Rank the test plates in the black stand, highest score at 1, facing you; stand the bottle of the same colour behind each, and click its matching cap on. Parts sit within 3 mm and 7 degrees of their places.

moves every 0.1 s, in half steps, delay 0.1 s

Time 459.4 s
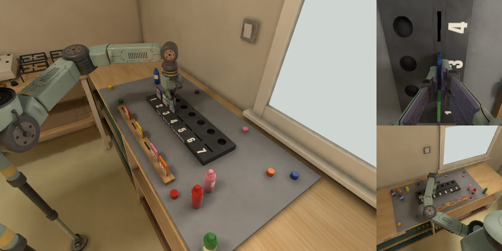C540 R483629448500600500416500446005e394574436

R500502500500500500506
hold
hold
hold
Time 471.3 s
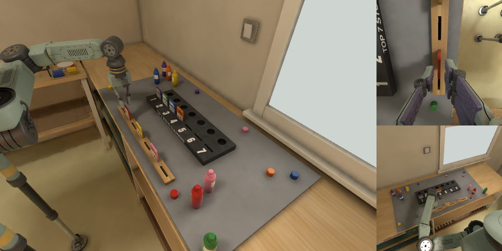C540 R429624436500600500416500445020e340575432

R501540498
R500528500500500500480
R500514500
R500506500
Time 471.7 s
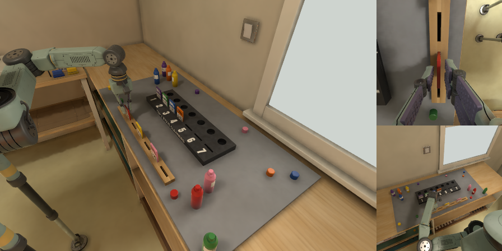C540 R430631436500600500416500446016e340578432

R500502500
hold
hold
hold
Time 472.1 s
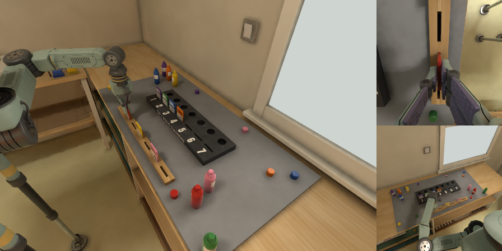C540 R430632436500600500416500446005e340579432

hold
R500476500
R504452499
R530440493
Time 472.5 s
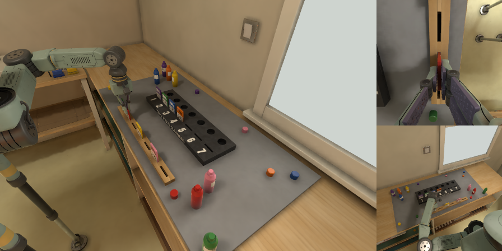C540 R430630436500600500416500446005e340578432

R562444484
R588452476
R600462471
R602468472
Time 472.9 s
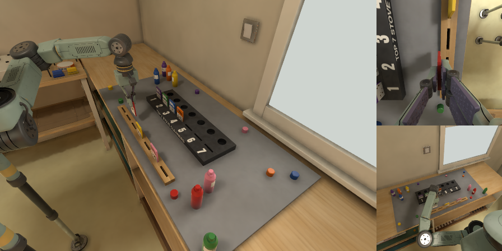C540 R443618432500600500416500446005e357569435

R606470471
R604470470
R606470471
R603470472
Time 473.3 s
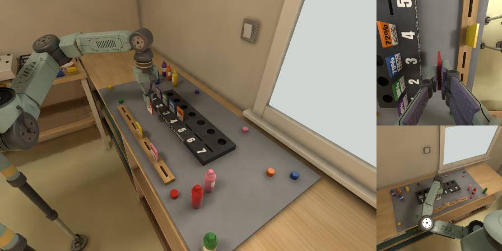C540 R465611426499600499416499446005e379564435

R603470472
R603472472
R603480472
R602506472
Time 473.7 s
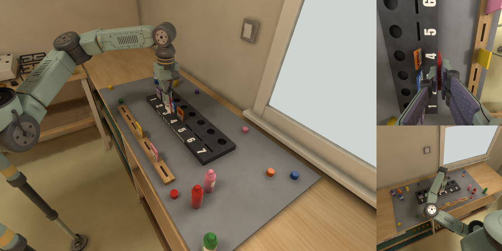C540 R487605421500600499416499446005e402561430

R588536476
R562564484501502498500
R534580492
R511572499
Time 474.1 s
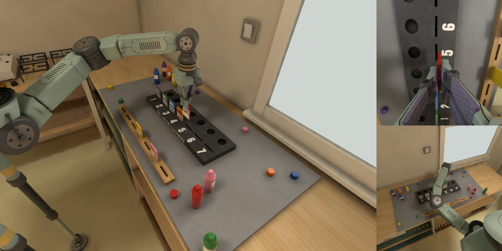C540 R503613416500600500416500446005e414567426

R502552501
R500528500
hold
hold
